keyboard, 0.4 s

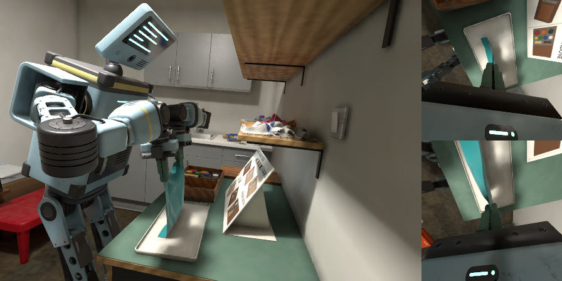R -131 247 727, 19 98 2, 98 -18 -10, 2. L -107 247 926, 15 99 -8, 80 -17 -57, 2. Base. Camera 1259, 1 15 99, 100 -9 0

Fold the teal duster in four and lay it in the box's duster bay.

R> d23 f20 s4 i1 j2 x2 L> d23 f22 s4 j1 x2
